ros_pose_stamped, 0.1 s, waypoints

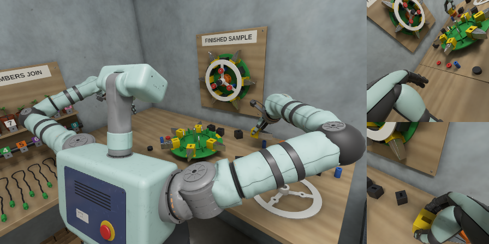R 614 -262 944, -8 53 -84, 96 -19 -21, 28, tips 12 18 104, 20 59 106, 5 60 105. L 469 368 1019, -1 -1 -100, -82 57 0, 81, tips 13 10 103, 20 -90 104, 6 -89 105. Base. Camera -178 -394 1363, 77 49 -41, 49 -87 -11
right_pose: {position: {x: 0.6138, y: -0.2616, z: 0.9444}, orientation: {x: -0.757, y: -0.589, z: -0.139, w: 0.244}}
right_gripper: {position: 0.0285}
right_thumb: {thumb_x: 0.0122, thumb_y: 0.0185, thumb_z: 0.1042}
right_index: {index_x: 0.0204, index_y: 0.0590, index_z: 0.1055}
right_middle: {middle_x: 0.0049, middle_y: 0.0601, middle_z: 0.1051}
left_pose: {position: {x: 0.4686, y: 0.3678, z: 1.0190}, orientation: {x: 0.461, y: -0.887, z: 0.001, w: 0.004}}
left_gripper: {position: 0.0806}
left_thumb: {thumb_x: 0.0126, thumb_y: 0.0102, thumb_z: 0.1030}
left_index: {index_x: 0.0202, index_y: -0.0896, index_z: 0.1041}
left_middle: {middle_x: 0.0055, middle_y: -0.0894, middle_z: 0.1051}
base: {forward: 0.0000, left: 0.0000, turn_left: 0.000}

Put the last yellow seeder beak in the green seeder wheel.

right_pose: {position: {x: 0.6092, y: -0.2211, z: 0.9495}, orientation: {x: -0.686, y: -0.672, z: -0.110, w: 0.258}}
right_gripper: {position: 0.0139}
right_thumb: {thumb_x: 0.0160, thumb_y: 0.0488, thumb_z: 0.0924}
right_index: {index_x: 0.0182, index_y: 0.0424, index_z: 0.1004}
right_middle: {middle_x: 0.0044, middle_y: 0.0445, middle_z: 0.0990}
left_pose: {position: {x: 0.4685, y: 0.3684, z: 1.0189}, orientation: {x: 0.461, y: -0.887, z: 0.001, w: 0.004}}
left_thumb: {thumb_x: 0.0127, thumb_y: 0.0103, thumb_z: 0.1028}
left_index: {index_x: 0.0201, index_y: -0.0897, index_z: 0.1045}
left_middle: {middle_x: 0.0055, middle_y: -0.0893, middle_z: 0.1050}
base: {forward: 0.0000, left: 0.0000, turn_left: 0.001}
